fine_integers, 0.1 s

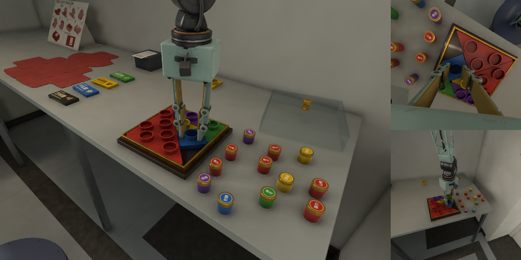R 609 -423 877, 0 0 -100, -34 94 0, 41. Base. Camera 203 -745 1236, 65 50 -57, 61 -79 1
60927,-42291,87665,-5463,30919,-52,4096,0,0,0

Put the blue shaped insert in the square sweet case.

60935,-42286,87643,-5455,30912,-64,5121,-21,0,-1
